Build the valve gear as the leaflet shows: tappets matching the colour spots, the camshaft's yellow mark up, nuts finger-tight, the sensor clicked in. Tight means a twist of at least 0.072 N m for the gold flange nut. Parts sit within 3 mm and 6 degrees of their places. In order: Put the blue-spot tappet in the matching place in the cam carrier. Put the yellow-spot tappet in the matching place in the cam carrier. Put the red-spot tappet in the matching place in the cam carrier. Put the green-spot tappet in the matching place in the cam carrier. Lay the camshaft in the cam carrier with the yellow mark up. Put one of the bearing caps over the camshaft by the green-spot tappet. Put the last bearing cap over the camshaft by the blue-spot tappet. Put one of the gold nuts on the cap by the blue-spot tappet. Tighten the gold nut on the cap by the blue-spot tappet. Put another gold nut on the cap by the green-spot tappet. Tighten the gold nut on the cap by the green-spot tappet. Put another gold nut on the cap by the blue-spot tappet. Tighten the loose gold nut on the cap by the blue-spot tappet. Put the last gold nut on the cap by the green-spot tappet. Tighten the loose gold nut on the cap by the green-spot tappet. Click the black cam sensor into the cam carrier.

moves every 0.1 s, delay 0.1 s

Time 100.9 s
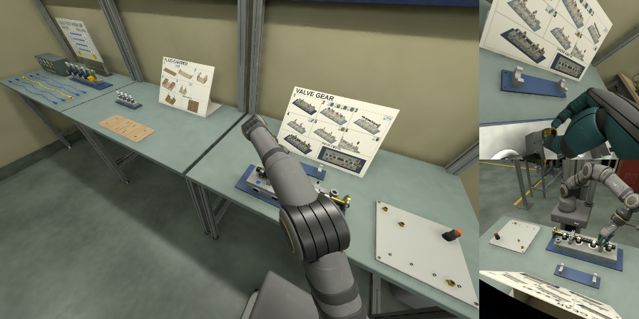C545 R535627363500600499595501530007t512525604i513551605m506538553e528574278

R500500498500426500500t500498500
R500500499500426501500
R500499499501428501500m500499501
R501498500501432501500i499502500m500499504
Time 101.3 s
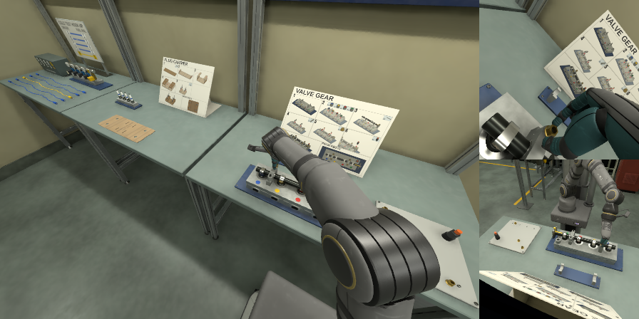C545 R534627363500600498544502590010t512523604i513553605m506538553e537561265

R502498501502434501500m500500505
R502498501502435501500
R501498502502433502500m500501503
R501497502501430502500i500501501m500500502
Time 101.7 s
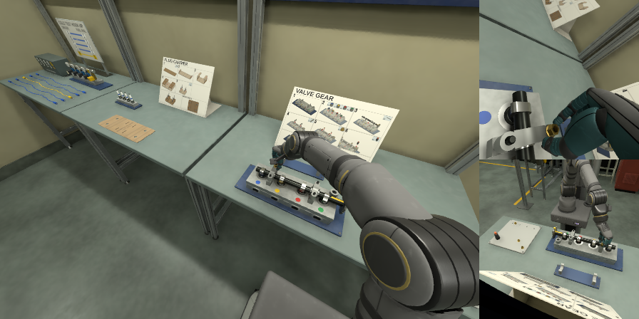C545 R535627363501600498481502598011t512523604i513555605m506538557e549559263

R500496502501427503500
R501496501500425503500m500500502
R501497501500425503500t501502500i500498500m500499503
R503499500500440503500t501505500i501494500
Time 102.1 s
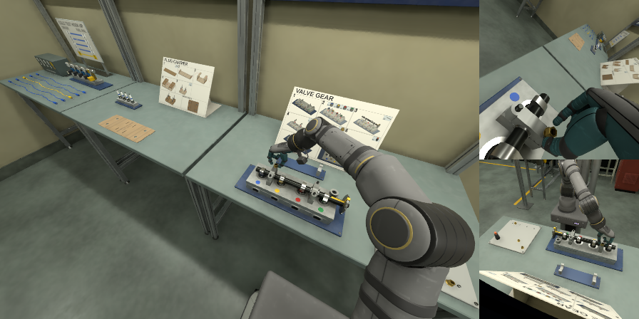C545 R534626363502600500412502548011t512523604i513556606m506538560e561567274

R503501499499459502500i500494500
R503501498499479501500t500499500i500494500
Ri501493500
Rt500504499i501495498
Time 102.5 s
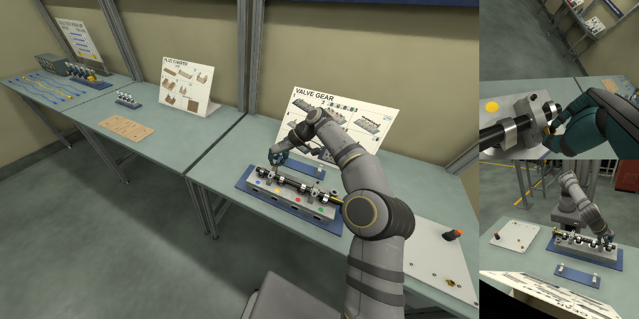C545 R534627363500600500400500504006t513525605i513551606m506537562e562581287

R502500499500499500500t501509498i502491497m500500498
R502500500t501513497i502488495m500500497
Rt501512497i502487495
Rt501511496i502486494m500500497
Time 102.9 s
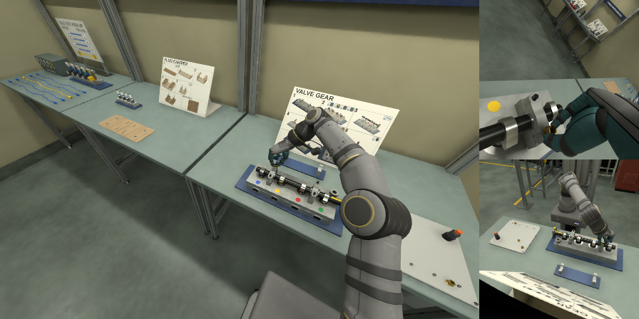C545 R534627363500600500400500502003t513528604i514550606m506537560e562582287

R501499500500508501500t501505498i501492497
R501499500500530500500t501506498i501491497m500500497
R501499500500552500500t501508498i501490497
R502500499500567500500t500508498i501491497m500500497
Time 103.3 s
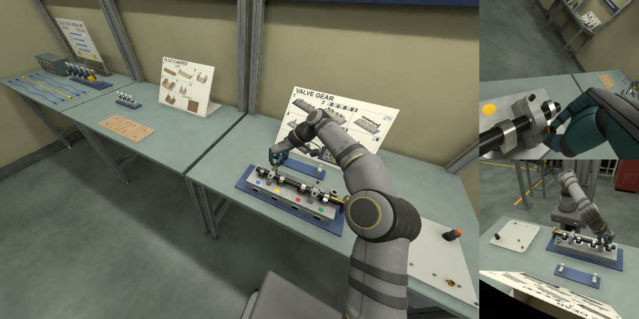C545 R534627363500600499402500518003t513527604i513549605m506537557e563580285

R502500499500573500500t500509498
R502500498500574500500t501511496i502490496m500500498
R502500499500573499500t501512496i502489495m500501498
R502500499501570499500i502487495
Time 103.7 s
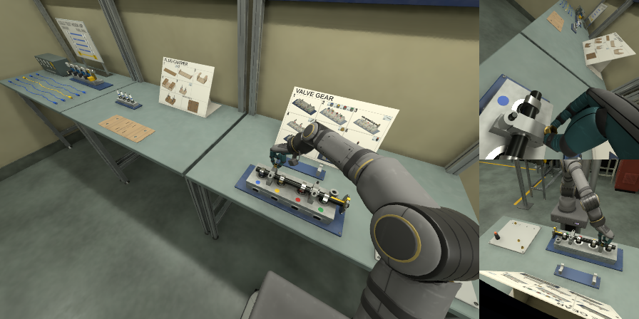C545 R534627363500600498444502583002t513528604i513549605m506537554e558563269

R501499499501566500500
R501499499501565500500i502487496
R501499500501566499500
R501499500501569498500
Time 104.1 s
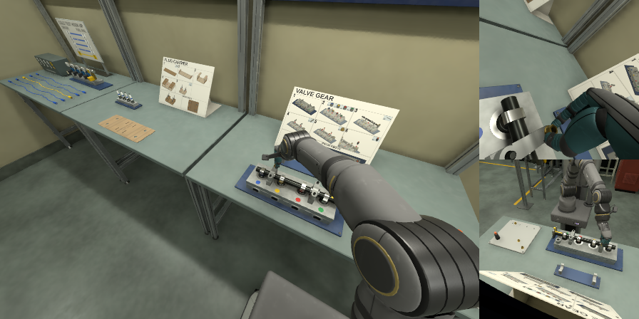C545 R535627363499600498505502600002t513529604i513550605m506538553e545558262

R501499501501572497500e458521524
R501499501501574497500
R500499501500575497500
R500499500500568497500
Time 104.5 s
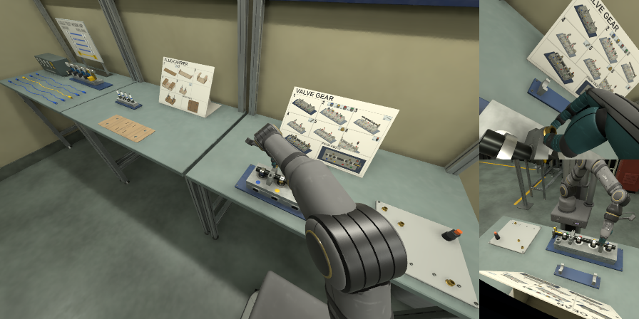C545 R535627363498600499580502560003t512527604i513548605m506538553e533563268

R499499499500558498500i502490496
R500499499500534498500t502506499i501496499
R500499499499508499500t501500500i500501500
R500499500499478499500t501499500
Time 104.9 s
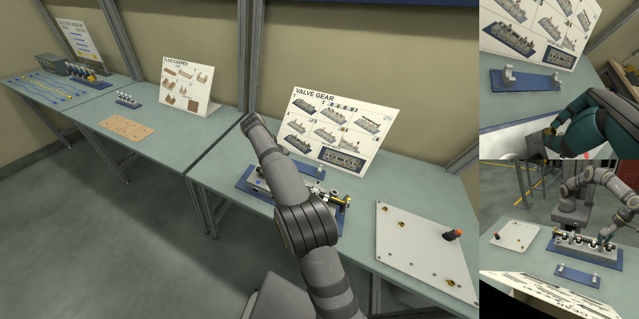C545 R535627363499600500600501507004t511527604i514548605m506538553e526577281

R500499500499453500500t501498500i499502500
R500500499500436500500t501498500i499502500
R500500498500428501500t501497500i500504500
R500500498500426501500i500503500
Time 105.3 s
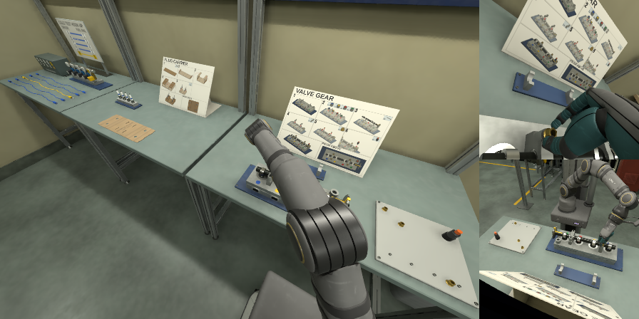C545 R535627363500600499586501551008t512524604i513550605m506538553e529569274

R499500498500426501500i500504500m500500501
R500499499501428501500t501500500m500501503
R500498500501432501500i499503500m500499505
R502497501502435501500m500499503
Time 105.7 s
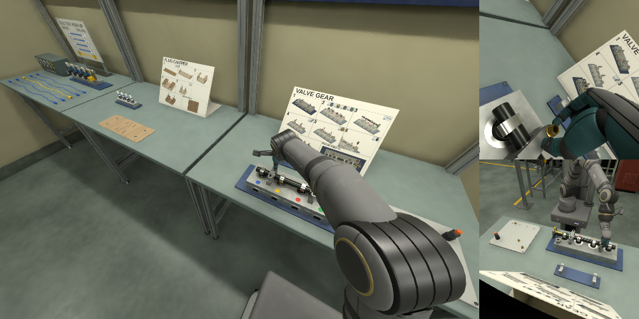C545 R534627363500600497531503595011t512522604i513554605m506538554e540559263

R502498502502435501500i500501500m500498504
R501497502502433502500m499499503
R501497502501429503500m499499503
R500496501501426503500
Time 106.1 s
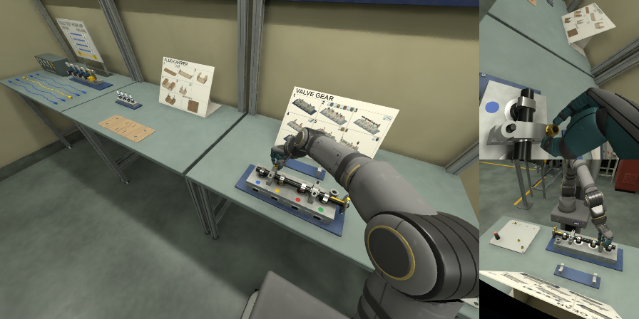C545 R535627363502600498461502592011t513522604i513556605m506536559e552560265

R501497501500424503500m500500502
R501498501500427503500t500502500i500497500m500501502
R503499500500443502500t500505500i500495500
R503501499500463502500i500495500
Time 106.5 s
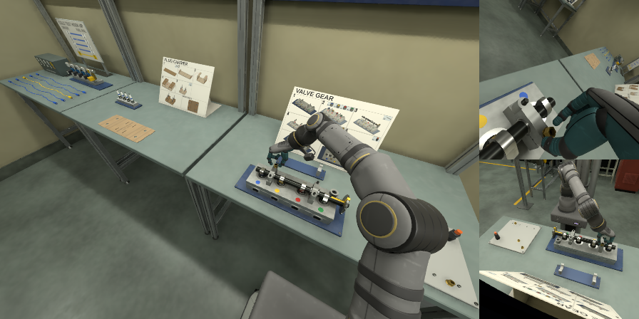C545 R534626363501600500403501526010t513523604i513555605m505536562e562572279

Rt499504500i500495500
R502500499499492501500t499504500i500495500
Rt499500500i500498500
Rt501505499i501493498
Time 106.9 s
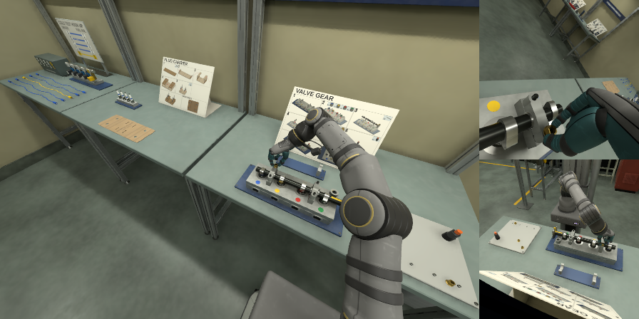C545 R534627363500600500400500502004t512527605i513552606m505537562e562582287

Rt502510497i502488496m500500497
R501500499t502513495i503485494
Rt502512496
Rt502513496i503485495m500500497
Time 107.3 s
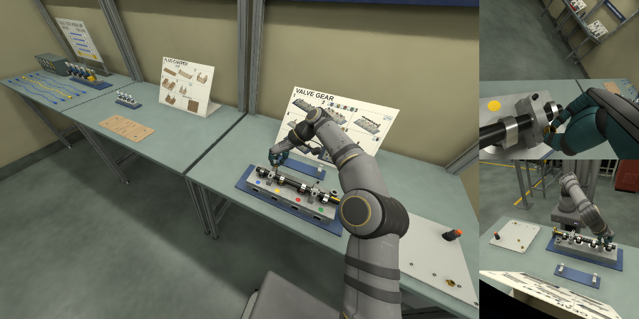C545 R534627363500600499400500502002t513529604i514550605m505537560e562583288

hold
R501499499500513500500i501486495m500500497
R501499500500535500500m500500497
R501499499500556499500
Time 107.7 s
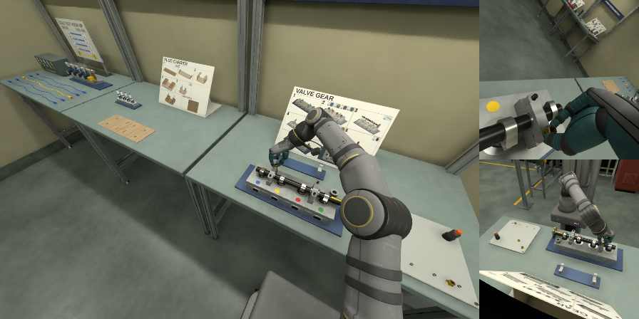C545 R534627363500600499400500508002t513529604i514549606m505537557e562582287

R501500499500568499500
R501500499500573499500m500500498
R502501499500574499500
R502500499501573499500
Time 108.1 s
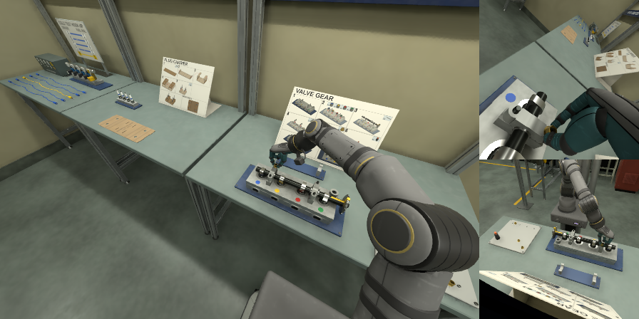C545 R534627363501600498431502572002t513528604i513549605m505537554e560566272

R502500499501569500500
R501500499502565500500
R501500500501565500500
R501499500501566499500
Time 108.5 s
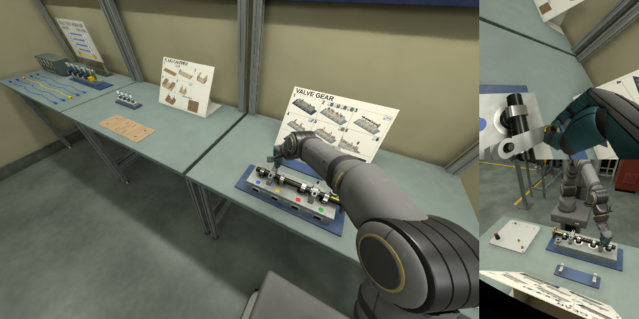C545 R535627363499600498492502600001t513529604i513550606m505537553e547559263

R501499501501570498500
R501499501501572497500
R501499501500574497500
R501499501500574497500
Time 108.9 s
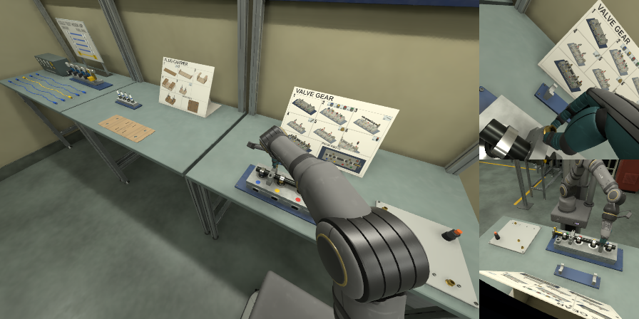C545 R535627363498600499569502572002t513528605i513549605m505537553e536561266

R500499500500567497500
R500499500499555497500t502512496i502490496m500501499
R500500499499529498500t501505499i500497499m500501500
R500500499499502499500t501500500i500501500m500500501
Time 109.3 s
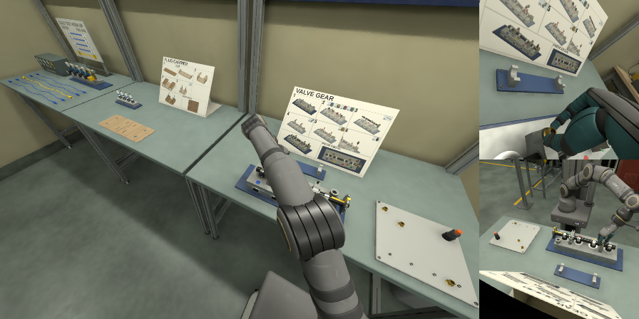C545 R535627363499600500600501509003t512527605i514548605m505537553e527575280

R500499499500472500500t502499500i500502500m500499501
R500499500500449500500t502499500i500502500
R500500499500434500500t501498500i500503500
R500500499500427500500t500496500i499506500
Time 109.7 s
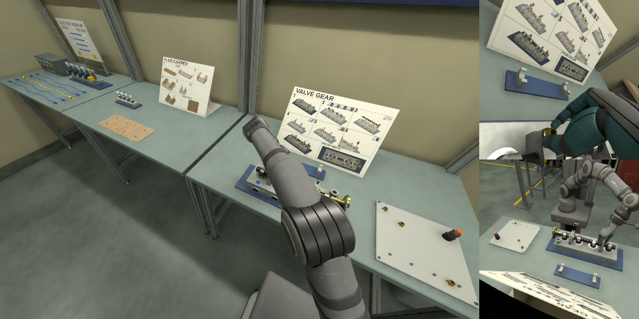C545 R535627363500600499593501537006t513525605i513550605m505537554e528572277

R500500499500425500500t499496499m500501503
R500500499500426501500m500500504
R500499499501429501500t499500500m500500503
R501498500501433501500t500501500m500498504
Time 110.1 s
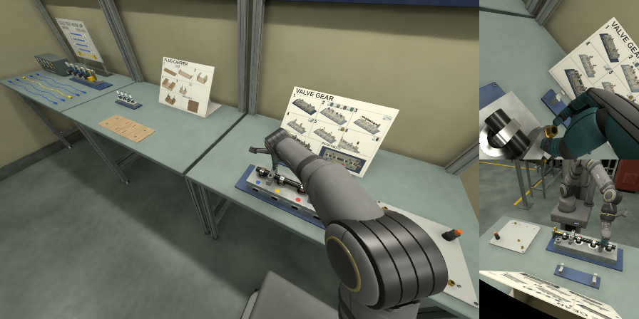C545 R534627363500600498536502593012t513521604i513556605m505537557e538560264

R502498501502435501500
R502498501501434501500m500499503
R501497502501432502500
R500497502501429503500
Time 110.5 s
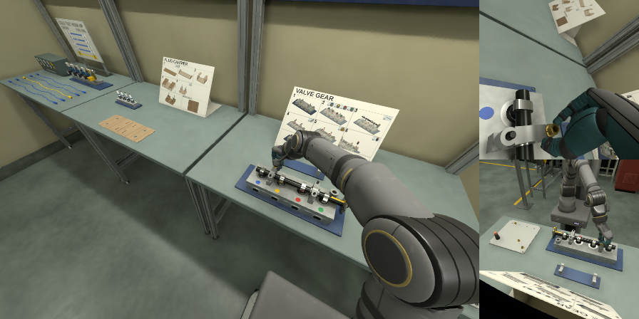C545 R535628363502600498466503594011t513522604i513556605m505535560e550559264

R500496502501426504500m500501501
R501497501501424504500m500501501
R502498500500429503500t500504500i500496500m500501502
R503500499500447502500t500505500i500495500
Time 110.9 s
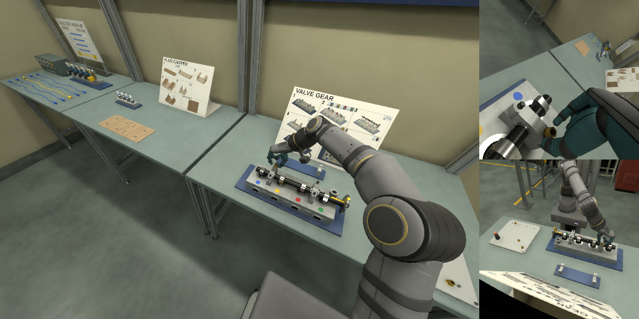C545 R534627363501600500408501540011t513522604i513556605m505536561e561569276

R503501499499467501500i501495500
Rt500504500i501495500
Rt500504500
Rt500504500i500499500
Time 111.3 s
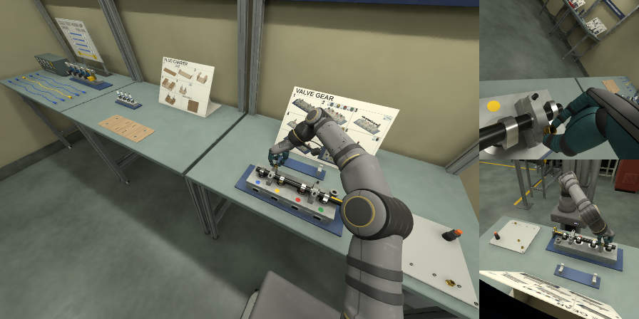C545 R534627363500600500400500503004t513527605i513552606m505536562e562582287

Rt500503499i500495498
Rt501507497i501490496m500500498
Rt501512496i502485495m500500497
R501499500500516500500t502512496
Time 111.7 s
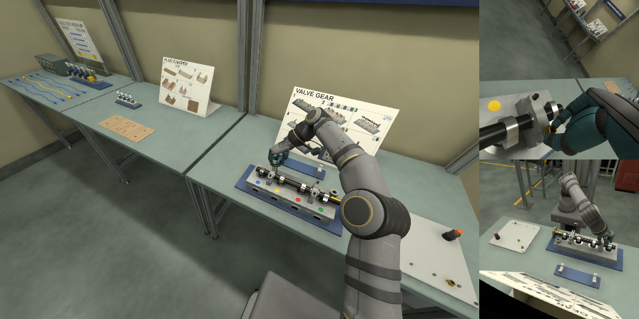C545 R534627363500600499400500503002t513529604i513550605m505536561e562583288

R501499500500538500500m500500497
R501499499500559500500m500500497
R502500498500570500500
R502500498501574500500t500513495m500500497
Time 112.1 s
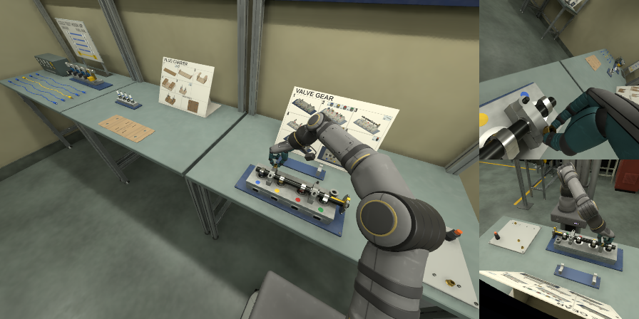C545 R534627363500600499409501542002t513528604i513549605m506536558e563574280

R502500498500575499500
R502500499501573499500
R501500499501568499500t502512496m500500498
R501499500501565500500
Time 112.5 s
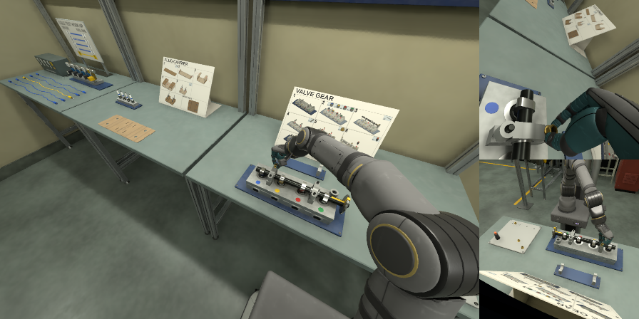C545 R535627363501600498460502591001t512529604i513550606m506537556e553560265

R501499500501565500500
R501499500501567499500m500501498
R501499500501570498500e458515517
R501499501501573497500
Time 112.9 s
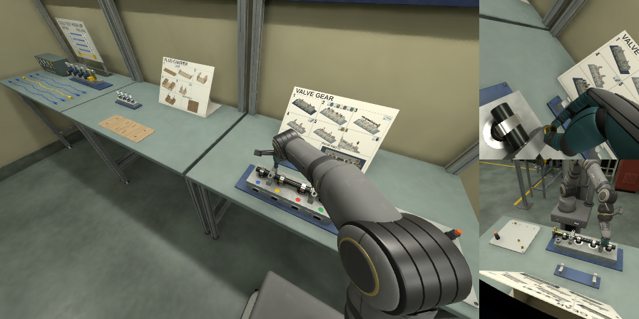C545 R535627363498600498539503592002t513529604i513550605m506537553e541559263

R501499501501575497500
R501499501500573497500
R500499500500565497500
R500499499500551498500t501510497i501493497
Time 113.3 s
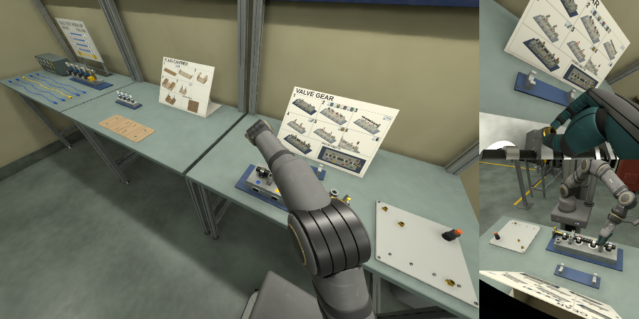C545 R535627363499600500593501536003t512527604i513548605m506538553e529568273

R500499499500524499500t501503499i500498499
R500499499500497499500t501500500i500501500
R501499500499467500500t502499500i500501500
R501499500500445500500t502498500i500502500
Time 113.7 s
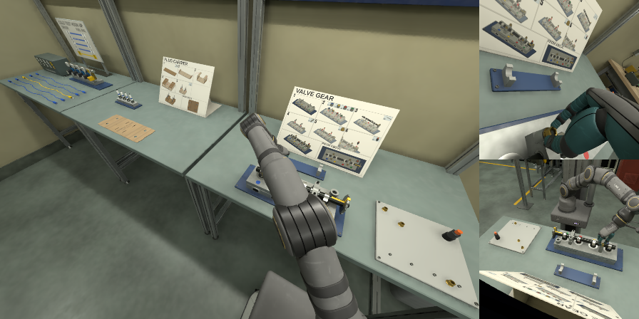C545 R535627363500600500600500507005t511526604i513549605m506538553e526577281

R501499499500431500500t501498500i500503500
R500500498500426500500t500497500i499504500
R499500498500426500500t500497500
R499500499500427501500i500503500m500500501
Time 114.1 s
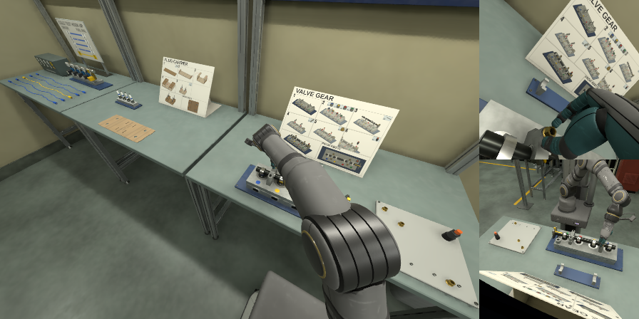C545 R535627363500600499567501574010t513523605i513553605m506538553e532564268

R500499500501430501500t500500499m500500502
R501498500501434501500t500501500i500502500m500499506
R502498501502435501500m500499506
R502497501501434502500m500498504
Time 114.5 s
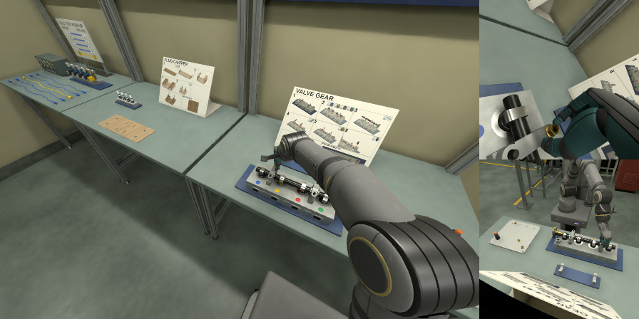C545 R534628363500600498506502600011t513522604i513555605m506537555e544559262

R501497502501431502500m500499503
R500496502501428503500m500500502
R500496501501425503500
R501497501500424504500m500500502
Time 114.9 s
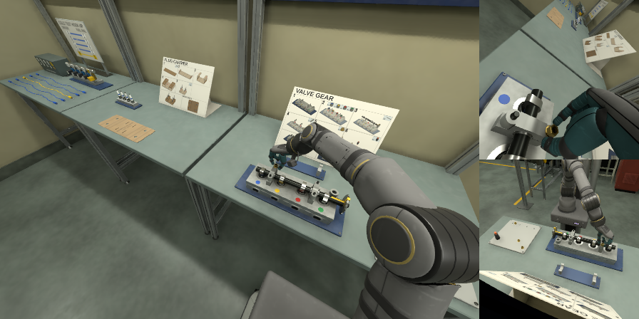C545 R534627363502600499430503571011t513522605i513556605m506536560e556563269

R502498500500433503500t500505500i500496500m499501502
R503500500500451502500
R503501499500471501500t500505500i500496500
Rt500505500i500495500
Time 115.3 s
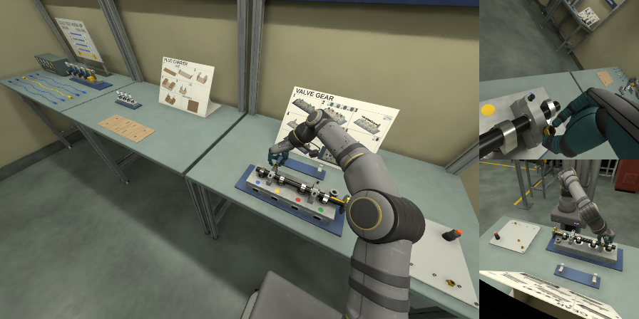C545 R534627363501600500400501510006t513526605i513553605m505536562e562578284

R501500499499495501500t500505500i499500500
Rt500502499i500498499
Rt501506498i501492498m500500499
Rt501510496i502487496m500500497
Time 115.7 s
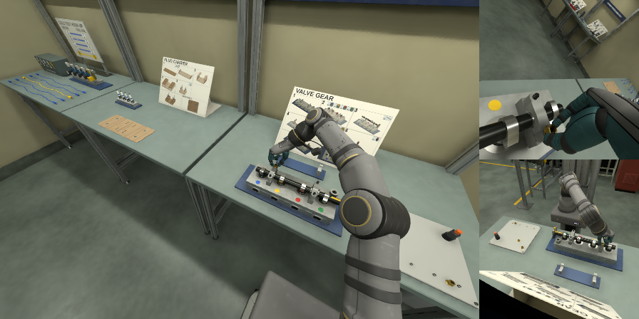C545 R535627363500600500400500502004t512528605i513553605m505537562e562583288

R501500499500503500500t502513495i503486495
R501499499500521500500t502513496i502486495m500500497
R501499499500543499500t502511496i502489496m500500497
R501499499500562499500t501507498i500494498
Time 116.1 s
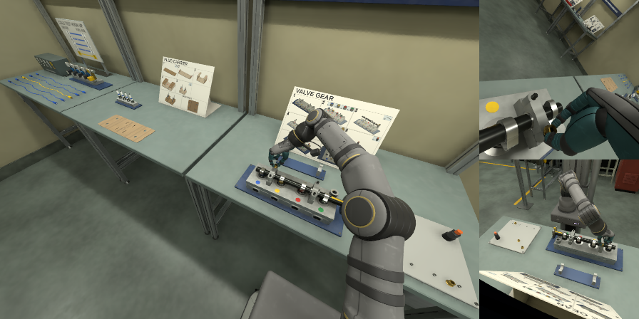C545 R534627363500600499401500512002t513529604i513550605m505537559e562581286

R501500499500571499500t501509498i501493498m500500497
R501500499500574500500t501511497i501491497
R502500499501575499500t502512496i502490497m500500498
R502500499501572500500t502513495i502488496m500500498
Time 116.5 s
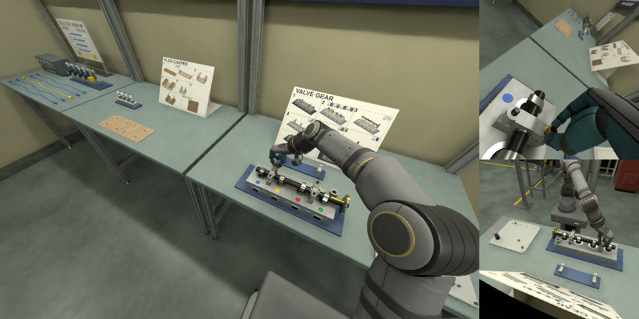C545 R534627363501600498437502577002t512529604i513550605m505537556e558565271

R501499499501568500500t502513496m500500498
R500499500501565500500i502487495m500500498
R500499500501565499500m500501498
R501499501501567498500
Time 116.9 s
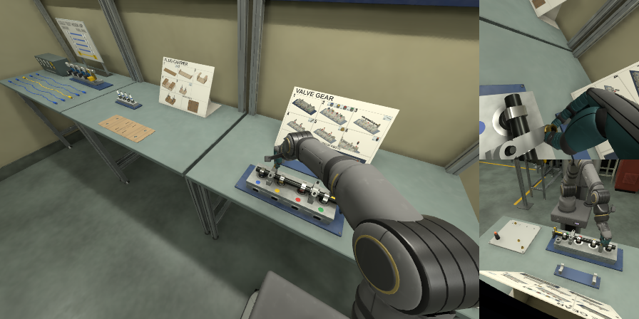C545 R535627363499600497507503600001t513530604i513551605m505537554e546559262

R501499501501571498500
R501499501501574497500
R501499501501575497500
R501499501501572497500
